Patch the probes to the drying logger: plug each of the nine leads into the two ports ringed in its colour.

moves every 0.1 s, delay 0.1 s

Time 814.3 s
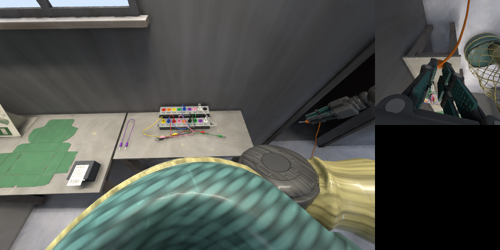C555 R668637353458589516464500407013e664536236 E470554

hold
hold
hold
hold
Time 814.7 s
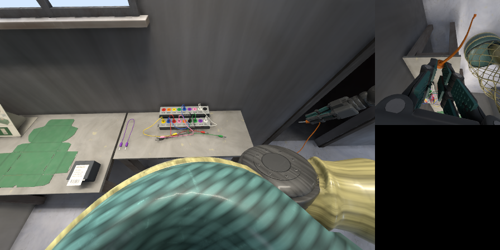C555 R669637353458589516464500407013e664536236 E470554

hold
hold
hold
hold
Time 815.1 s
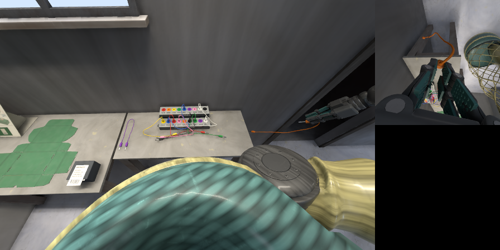C555 R668637353458589516464500407013e663536235 E470554

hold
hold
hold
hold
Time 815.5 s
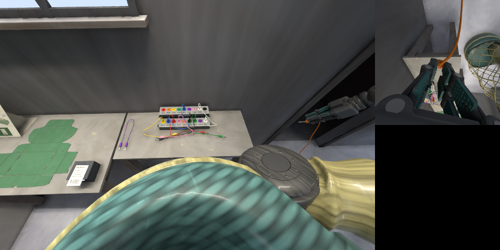C555 R668637353458589516464500407013e663535235 E470554

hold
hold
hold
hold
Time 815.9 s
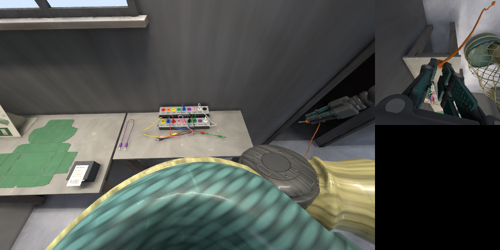C555 R667637352458589516464500407013e662535234 E470554

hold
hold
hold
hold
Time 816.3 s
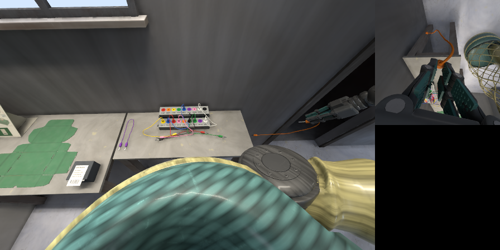C555 R667637352458589516464500407013e662535234 E470554

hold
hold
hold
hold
